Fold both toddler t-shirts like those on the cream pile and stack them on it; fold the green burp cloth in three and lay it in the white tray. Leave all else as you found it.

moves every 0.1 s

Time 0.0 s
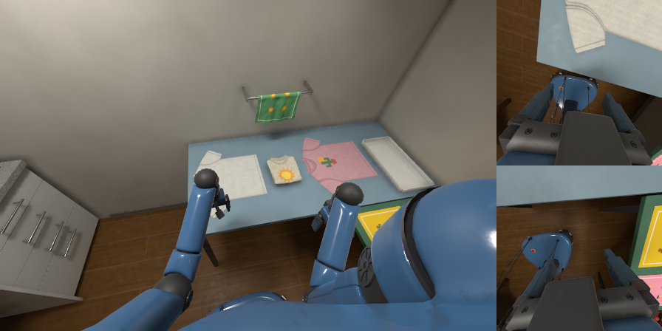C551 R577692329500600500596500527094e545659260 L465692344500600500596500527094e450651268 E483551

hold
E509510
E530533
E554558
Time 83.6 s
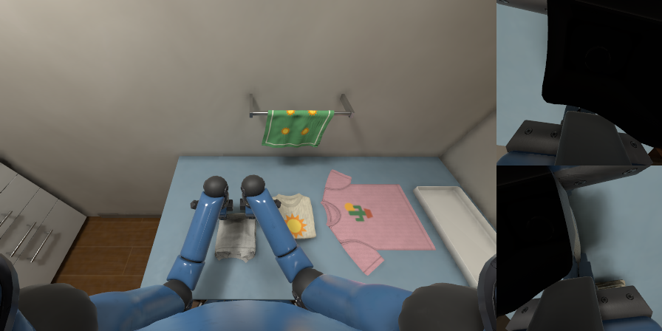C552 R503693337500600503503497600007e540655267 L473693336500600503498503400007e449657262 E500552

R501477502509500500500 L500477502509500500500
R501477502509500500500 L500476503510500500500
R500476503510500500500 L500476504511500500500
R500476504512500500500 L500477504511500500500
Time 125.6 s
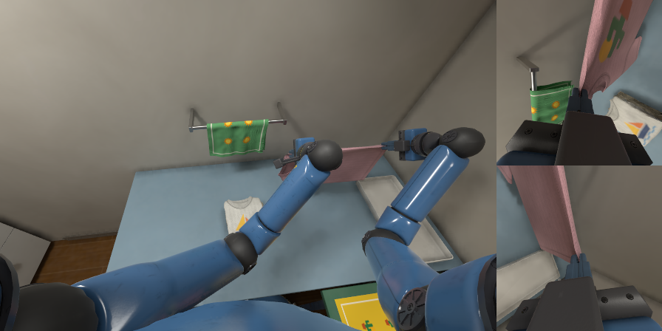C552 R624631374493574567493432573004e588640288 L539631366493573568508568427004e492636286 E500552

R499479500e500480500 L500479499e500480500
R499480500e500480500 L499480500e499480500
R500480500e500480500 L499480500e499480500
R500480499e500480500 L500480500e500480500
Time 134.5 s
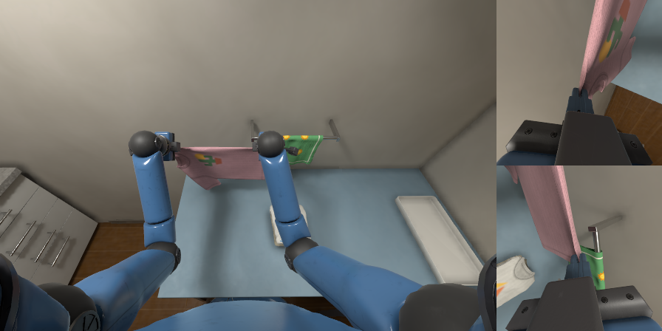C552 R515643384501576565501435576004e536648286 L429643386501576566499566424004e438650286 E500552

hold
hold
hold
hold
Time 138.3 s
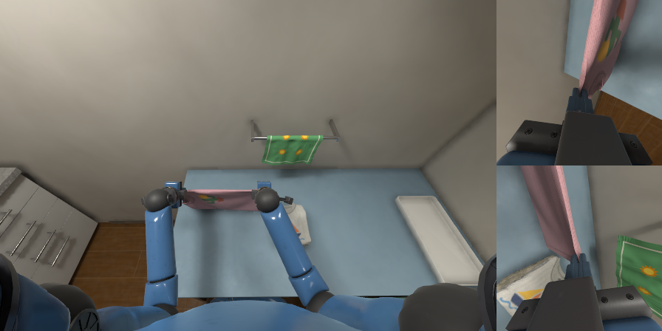C552 R514684359501578562501438578004e547658254 L429684361499578562498562422004e443659249 E500552

R500515483 L500516483
R500515484499500500500 L500516484
R501515484 L500515484499500501500
R500516484499500500500 L500515483
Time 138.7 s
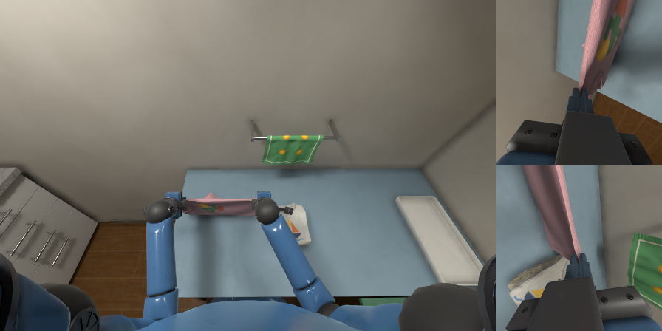C552 R514691352501579561501439579004e550659248 L429691353498579561497561421004e445659241 E500552

R500516483 L500515483499499501500
R500515483499500500500 L500516483499499501500
R500515484 L500515484499500501500
R500516484499500500500 L500515484499500501500
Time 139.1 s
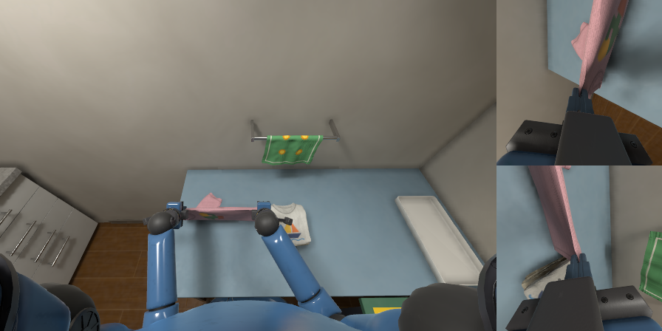C552 R514698345501580560501440580004e553659242 L429698346496580560496560420004e446658234 E500552

R500516484 L500516484499499501500
R500516483499500500500 L500516484
R500515483498500500500 L500515483499500501500
R500515484 L500515483499500501500
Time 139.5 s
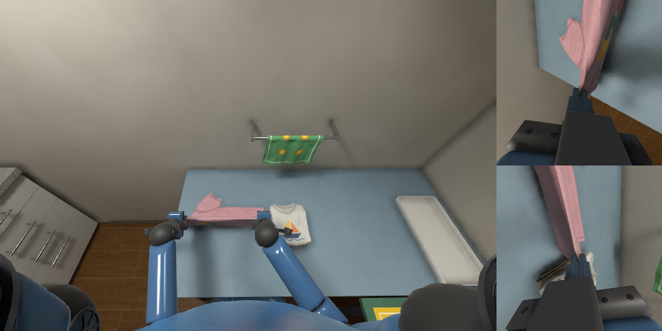C552 R514705338501581559501441581004e557658237 L429705339495581559496559419004e448656227 E500552

R500515484 L500515484499500501500
R501516483499500500500 L500516484499500501500
R500515483 L500515483499499502500
R500515483499500500500 L500515483
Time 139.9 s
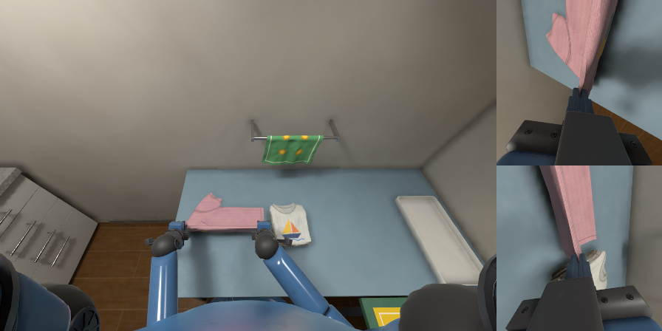C552 R514712330501582558501442582004e560658233 L429712331493581558496557418004e449655221 E500552

R500515483 L500515483499500501500
R500515483 L500515483499500502500
R500514483499500501500 L500514483500499502500
R500514483 L500514483500499502500
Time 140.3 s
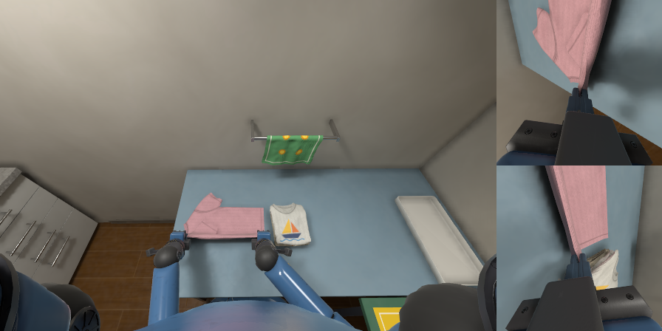C552 R513719323501582557502443582004e564657230 L428719324490582557495557418004e451653215 E500552

R500516483499500500500 L500515482499499502500
R500516484 L500515484
R500516485499500500500 L500516485499500501500
R500516485498500500500 L500517486498500501500
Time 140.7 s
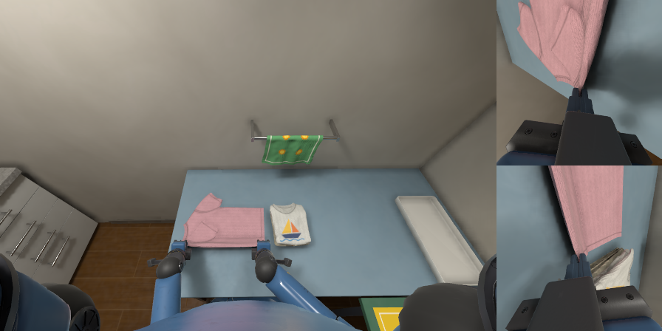C552 R513726316501583556502444583004e568656229 L428726317488582556494555417004e452651211 E500552

R500515488497500500500 L500515488498500501500
R500513491 L500513490498500500500
R500509494 L500510493498500500500
R500506496499500500500 L500506496
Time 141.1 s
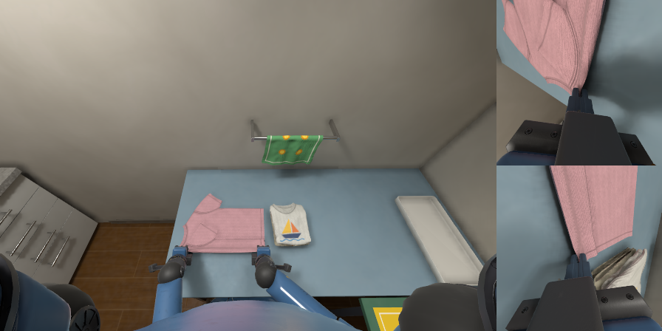C552 R513731312501584554502446584004e569656230 L428731313488584553494553415004e452650210 E500552

R500503498 L500503498
R500501499
hold
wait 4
R499500500
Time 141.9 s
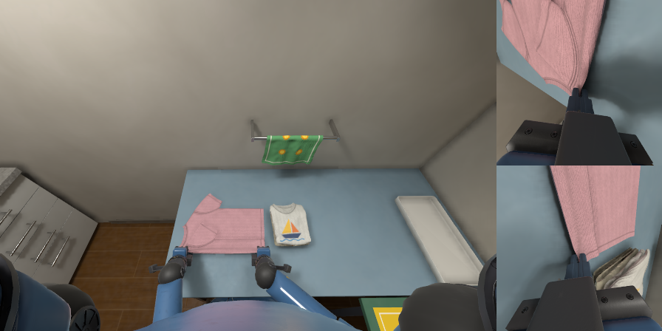C552 R513732311501585553502447585004e569656230 L428732313488584553494553415004e452650210 E500552

hold
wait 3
R500499500500500500520 L500500500500500500520
hold
R500500500
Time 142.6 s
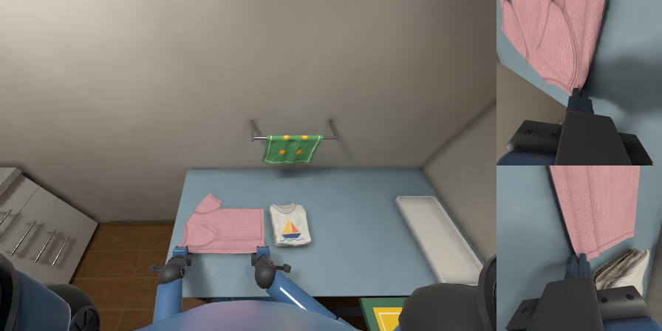C552 R513732312501585553502447585011e569656230 L428732313488584553494553415004e452650210 E500552

hold
hold
hold
R500500499 L500499499499499500500
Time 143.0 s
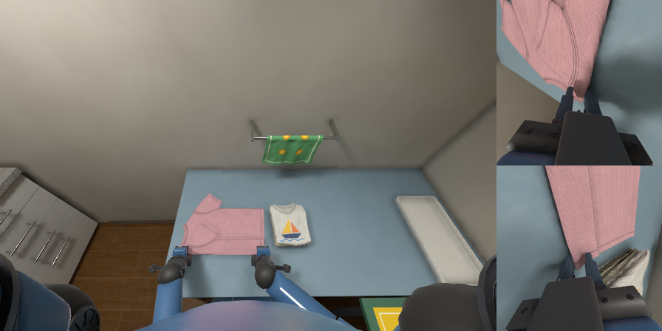C552 R513732312501585553502447585024e569656230 L428732313488584553494553415024e452650210 E500552

R500499497499500500500 L500499497
R501498494497499500500 L500498494498500500500
R501497492495499500500 L500497491496499500500
R500494491494500500500 L500494491494499500500
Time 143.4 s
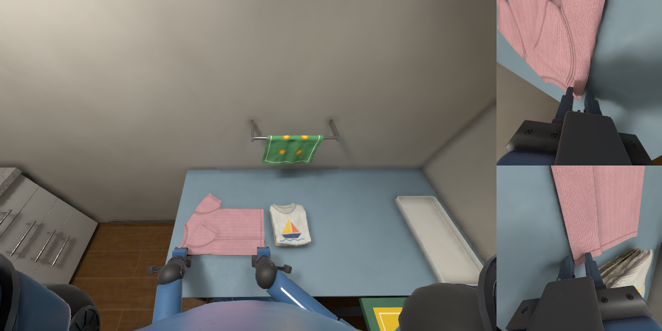C552 R513731310500586551501449586024e569656229 L428731311487585551495551414024e452650209 E500552

R500490491494500500500 L500490492493499500500
R500487494494500500500 L500487494494500500500
R500486497 L501487497496500500500
R500487500498500500500 L501487500
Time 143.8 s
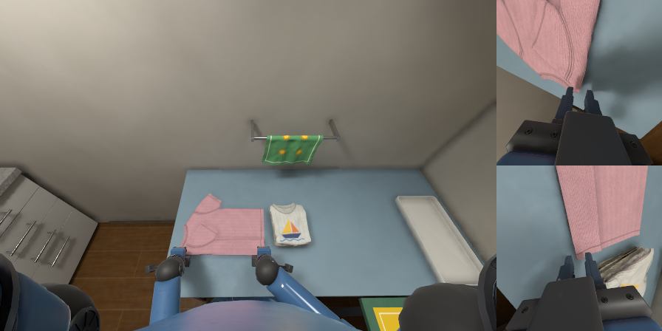C552 R513726307500590543501457590024e570655228 L428726308487590543496542409024e452650208 E500552

R500488501498500499500 L501488501498500500500
R500490502 L501491501
R500493501499500500500 L500494502
R500496501 L500496501
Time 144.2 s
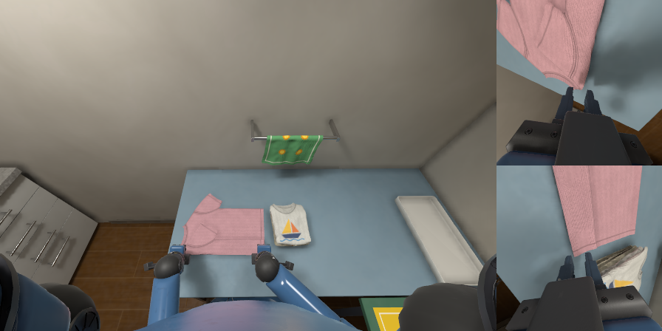C552 R513722307501591541501459591024e569655228 L429722308487590541496541409024e451650208 E500552

hold
hold
hold
R500497501499500500504 L501496503499500499514
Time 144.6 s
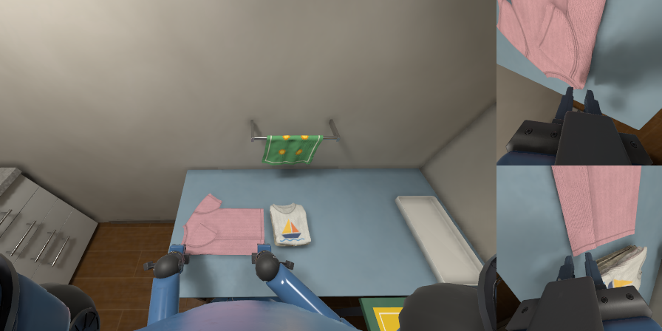C552 R513721307501591540501460591024e569655228 L429721308487590541496540409024e451650208 E500552

R500492503 L503491506
R500487507498500500500 L505486511499500499500
R500483510497500500500 L506482516498500498500
R500479513497500500500 L508478521497500497500
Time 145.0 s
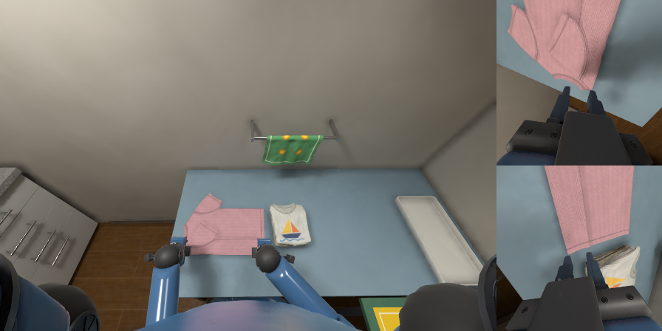C552 R513715311500593537501463593028e566656229 L431714314489592538497538408038e449651212 E500552

R500477516496500500500 L509476525497501497500
R500478518496500500500 L510477527497501497500
R501480519496500500500 L510481528496501496500
R501484520495501500500 L510484529495500497500
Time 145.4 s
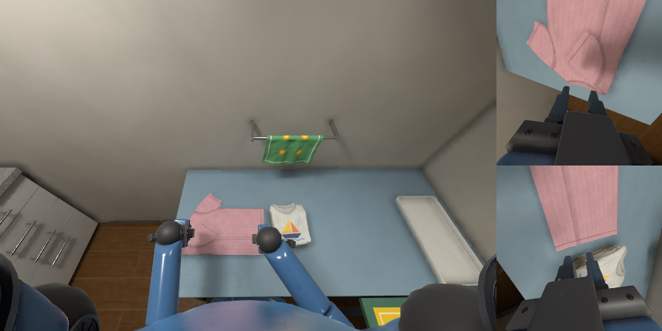C552 R514705318500595531501469595028e560658234 L436705326494594533497533406038e445656225 E500552

R500486522494501500500 L510486530495500498500
R500487524494500499500 L510488532495500498500
R501489526494500499500 L510489534494500497500
R501490527495500500500 L511491534494501497500
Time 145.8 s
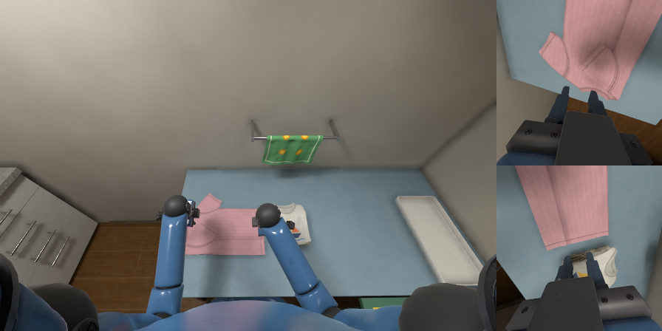C552 R514700329500598522502478597028e551659246 L441700340497597525498525403038e444659245 E500552

R500491528495500500500 L511492535495501498500
R500493527494500500500 L509493535495500498500
R501494527494500500500 L508495535494500498500
R501496528494500500500 L508497534493500498500
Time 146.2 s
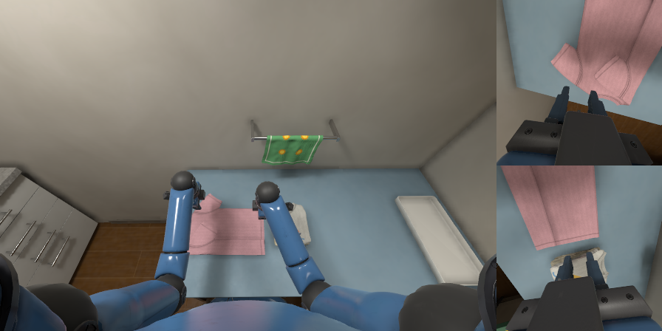C552 R514697342500599513501487599028e545657260 L445697356500599516498516401038e444657266 E500552

R500498527494500500500 L507498534493500499500
R500499527494500500500 L506498535493500500500
R501499527494500500500 L505498534493500500500
R501499524495500500500 L504499530494500500500
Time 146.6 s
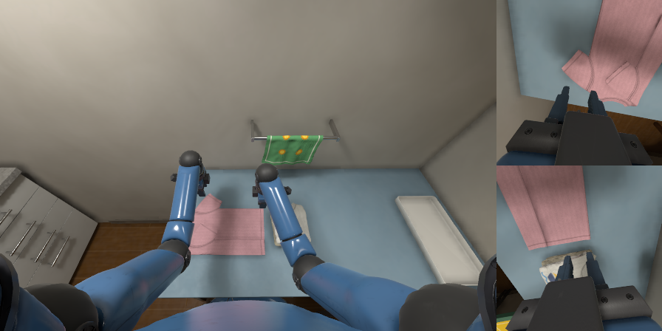C552 R515697354500600504501496600028e541653275 L448697371500600505499505400038e445650286 E500552

R501499519496500500500 L503499525495500500500
R500499513 L502499517496500500500
R500499509499500500500 L502498511
L501499505500500500500
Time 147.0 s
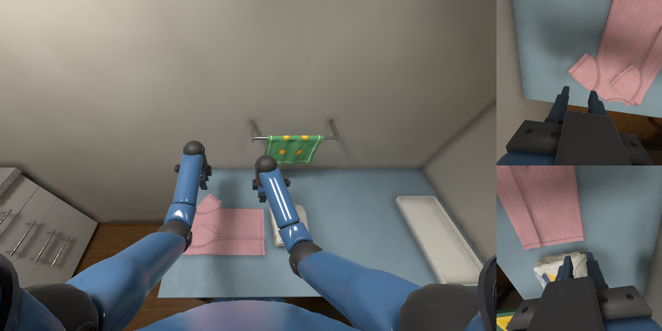C552 R515697359500600500501500600028e539649283 L449697378500600499499499400038e446643298 E500552

L500499501
hold
hold
hold
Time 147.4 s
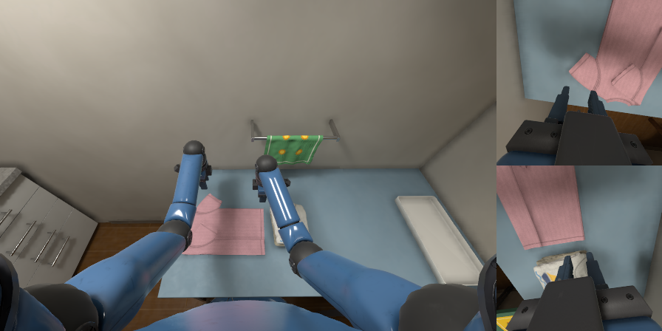C552 R515697359500600500501500600028e539649284 L449697378500600500499500400038e446643299 E500552

R500503500e499503501 L500503500e500504500
R500510500e499510501 L500510500e500510500
R500516500e500517501 L500517499e500517500
R500522500e500520501 L500522500e500520500
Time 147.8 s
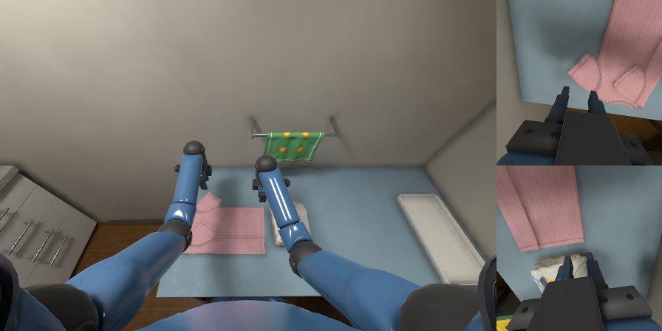C552 R515697359500600500501500600028e539648284 L449697378500600500499500400038e446642298 E500552

R500525500e500520500 L500525500e500520500
R500522500e500519500 L500522500e500519500
R500519500e500519501 L500519500e500519500
R500519499e500519501 L500518500e500519501
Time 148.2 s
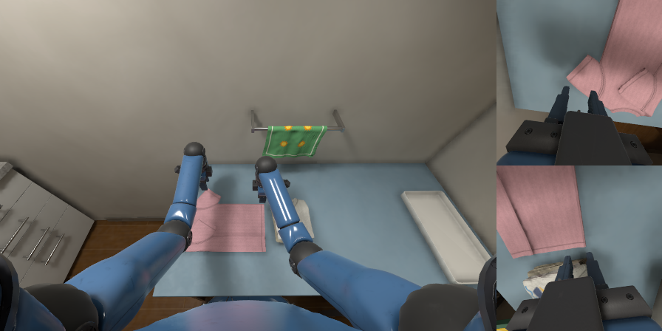C552 R515699359500600500501500600028e539648284 L449699378500600500499500400038e446642298 E500552

R500517499e500519501 L500517500e500519501
R500518500e500519501 L500518500e500519500
R500519500e500519501 L500519500e500519500
R500518500e500519501 L500518499e500519500
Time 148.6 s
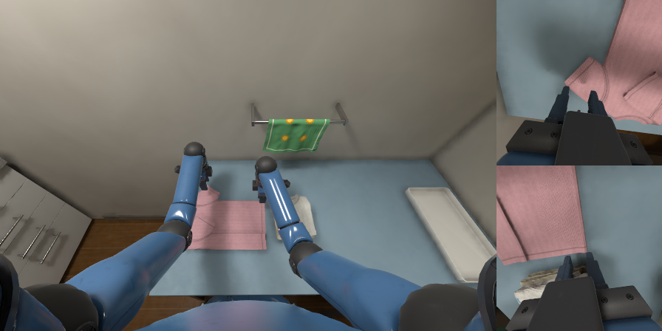C552 R515699359500600500501500600028e539648284 L449699378500600500499500400038e446642298 E500552

R500518500e500519501 L501518500e500519500
R500518500e500519501 L501518500e500519501
R500516499e500519501 L500516500e500519501
R500511500e499518501 L500511500e500518501
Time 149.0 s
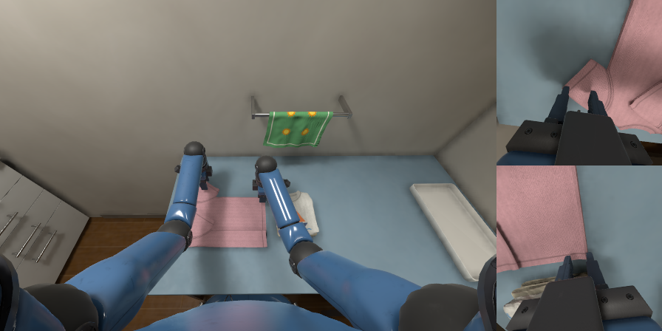C552 R515698359500600500501500600028e539648284 L449698378500600500499500400038e446642298 E500552

hold
L500500499
hold
R500501499
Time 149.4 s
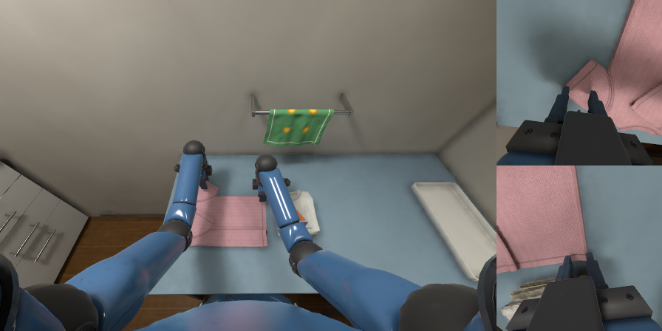C552 R515697360500600500501500600028e539649284 L449697378500600500499500400038e446643298 E500552

hold
L500501500
R500503499 L500504500
R499506498 L501506499
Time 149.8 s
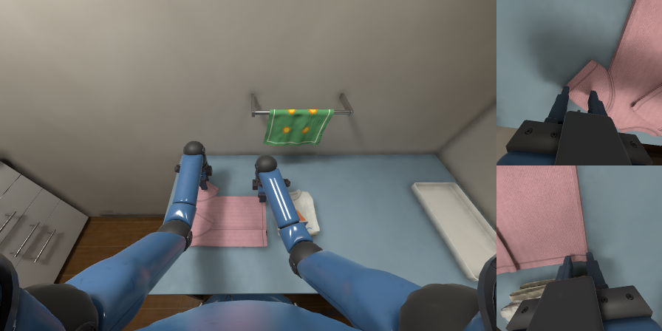C552 R515698359500600500501500600028e539649284 L449698378500600500499500400038e446643298 E500552

R498511497 L502511498
R498514497 L503514498
R498512498 L503512498
R499508498499501500500 L502508499
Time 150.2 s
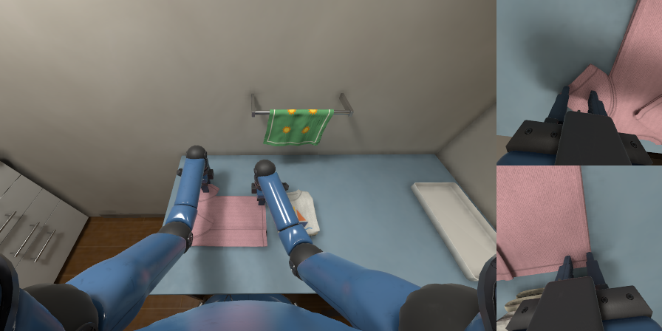C552 R514703358500600500502500600028e539650283 L450703377500600500499500400038e446644298 E500552

hold
R499501500500500500500
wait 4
L500502499
R500502500
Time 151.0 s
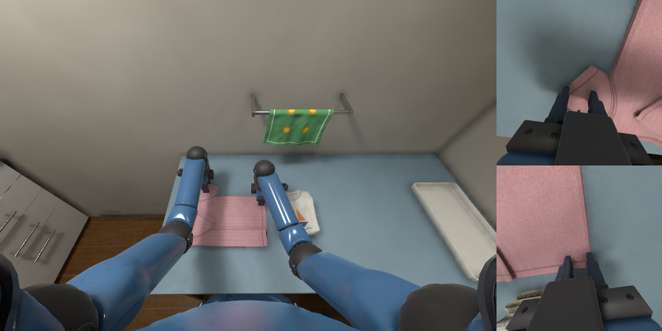C552 R514703358500600500502500600028e539650283 L450703377500600500499500400038e446644298 E500552

L500503500
R500502499 L500503500
R500503500
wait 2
R500503499500500500490 L500503499499500500490
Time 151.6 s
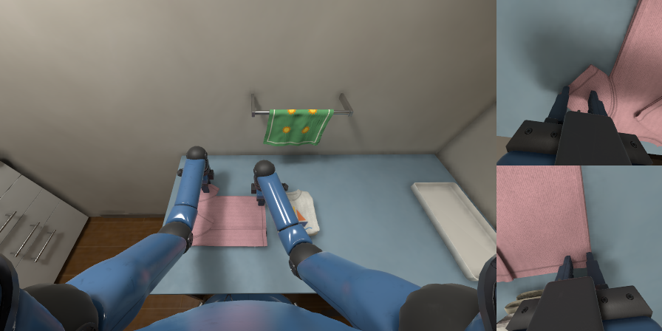C552 R514703359500600500502500600028e539650283 L450703378500600500499500400038e446644298 E500552

R500503498500500500490 L500503497499500500490
R500503496500500500490 L500503495500500500490
R500503495 L500503493
R500503495499500500490 L500503493499500500490
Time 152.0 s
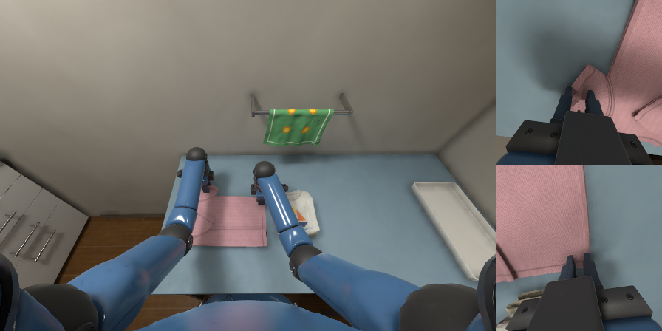C552 R514703357500600500502500600018e539650282 L450703376500600501499501400028e446645296 E500552

R500503495499500500491 L500503493499500500490
R500503496500500500494 L500503494499500500490
R500503497500500500495 L500503496499500500490
L500503498500500500491
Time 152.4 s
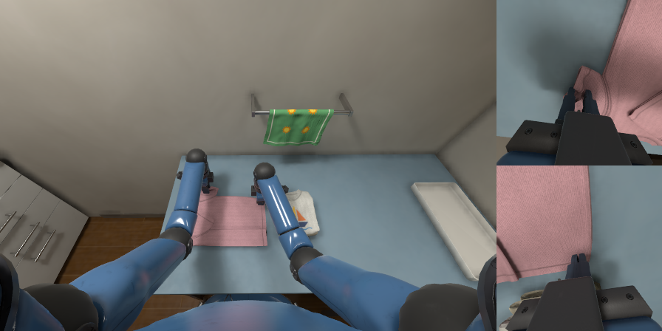C552 R514703356500600500502500600002e539651281 L450703374500600500499500400019e446646294 E500552

L500503499500500500491
L500503499499500500492
L499503499499500500495
L499503500499500500495
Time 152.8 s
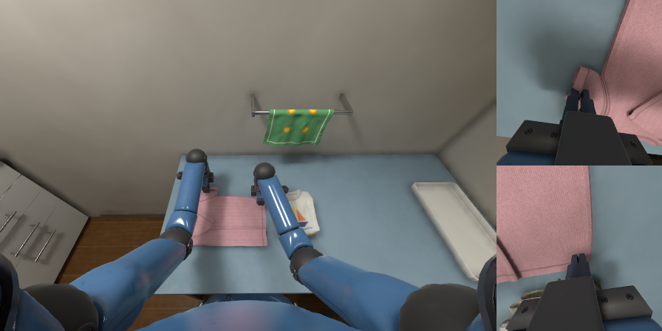C552 R514703356500600500502500600002e539651281 L450703374500600500499500400010e446646294 E500552

L500503500500500500495
hold
hold
L500504499499500500500
hold
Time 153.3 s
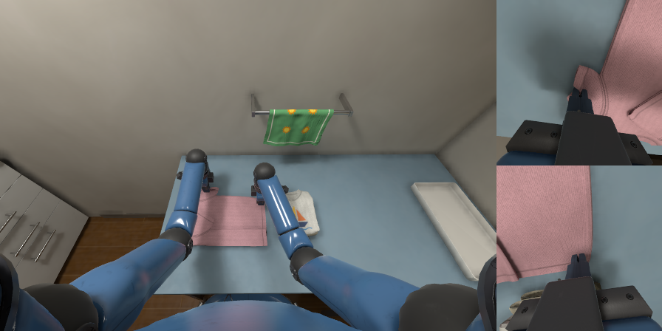C552 R514703356500600500502500600002e539651281 L450703374500600500499500400004e446646294 E500552

L499503499499500500490
hold
hold
R501502499 L500501499500500500500
R501501499500500500500 L500499499
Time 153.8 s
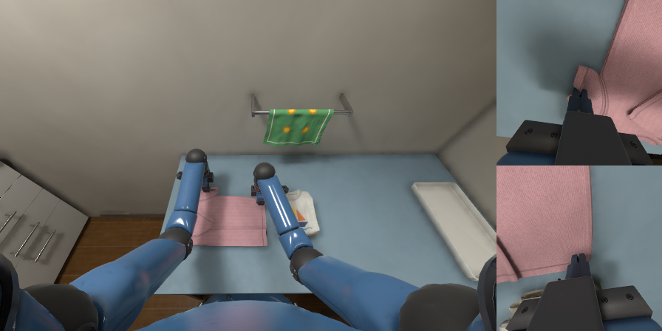C552 R514703356500600500502500600002e539651281 L450703374500600500498500400003e446646294 E500552

R500499499501500500500 L500494498501500500500
R500497499 L500489497502500500500
R501495498502499500500 L500485496502500500500
R501493498503499500500 L500484494502500500500
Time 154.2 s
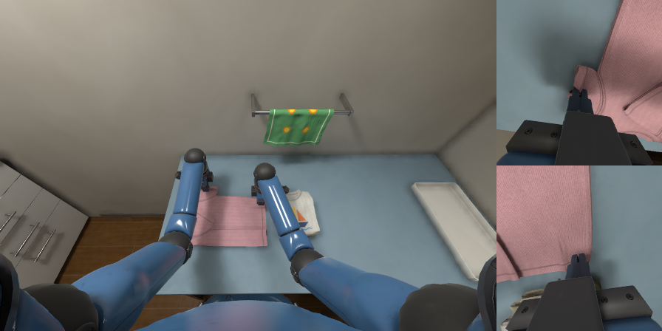C552 R514702355500600502501498600002e540652279 L450699372500600502498502400003e446647291 E500552

R500494498504500500500 L500484493503500500500
R500495498504500500500 L500485492504500500500
R500496497505500500500 L500486490506500500500
R500495498507500500500 L500486489507500500500
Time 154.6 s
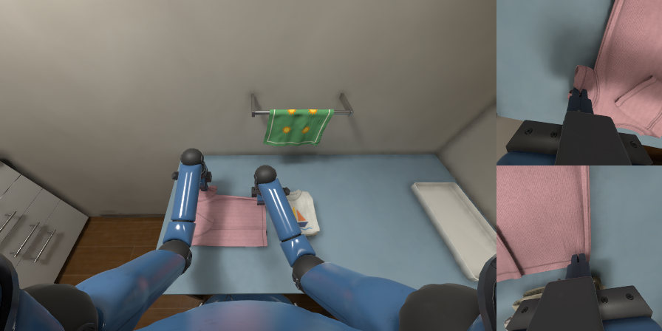C552 R514700354500600508501492600002e541653275 L450692369500600509498509400003e446651285 E500552

R500496497507500500500 L500487487506500500500
R500496496507500500500 L500488486506500500500
R500497495507500500500 L500490485507500500500
R500497495507500500500 L500493485508500500500
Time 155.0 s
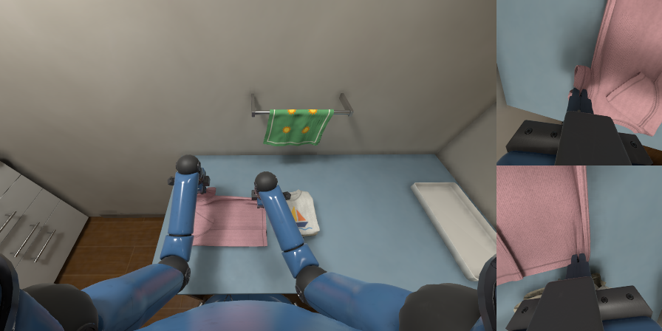C552 R514698352500598519501481598002e542655268 L450687363501598520498520402003e445654275 E500552

R500498496507500500500 L500494484508500500500
R500498495507500500500 L500495483508500500500
R500498494507500500500 L500496482508500500500
R500498495507500500500 L500496482509500500500
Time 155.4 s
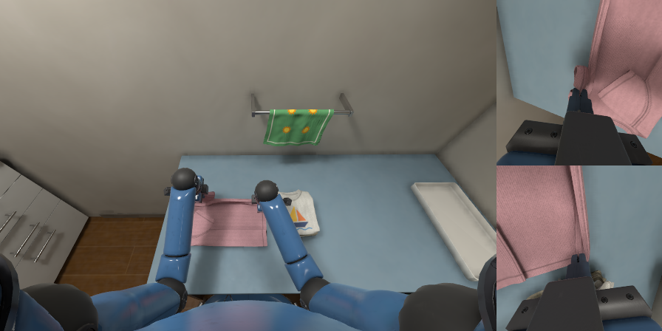C552 R514697350500595530501470595002e545657261 L450685355501595532498532405003e445658262 E500552

R500499495507500500500 L500497482509500500500
R500499494507500500500 L500499482508500500500
R500500494506500500500 L500502483507500500500
R500500495505500500500 L500504482506500500500
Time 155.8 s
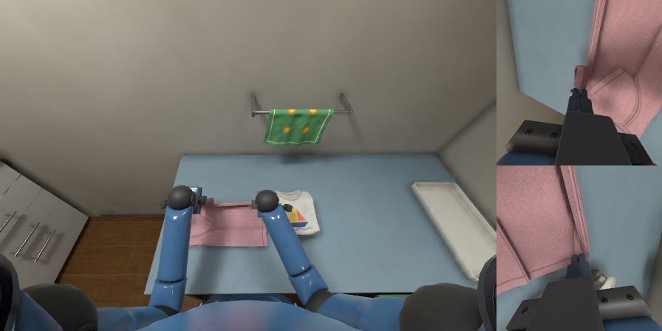C552 R514697348501592539501461592002e547658254 L450684347501590543498543410003e444659247 E500552

R500501495505500500500 L500506482506500500500
R500502495505500500500 L500507482507500500500
R500502495505500500500 L500508483507500500500
R500502495504500500500 L500509484506500500500
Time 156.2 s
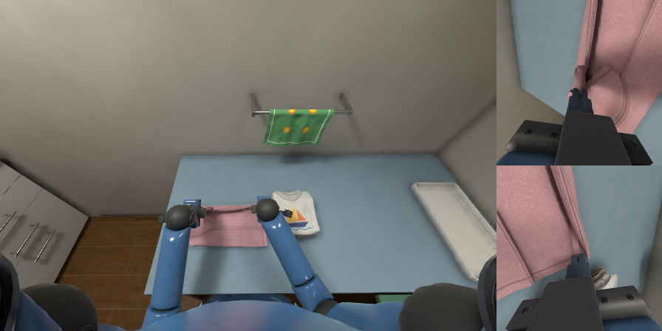C552 R514697346501589546501454589002e550659249 L450687339501586552498552415003e442658232 E500552

R500502495504500500500 L500511485505500500500
R500502496504500500500 L500512486504500500500
R500503496503500500500 L500513487504500500500
R500504496503500500500 L500514488504500500500
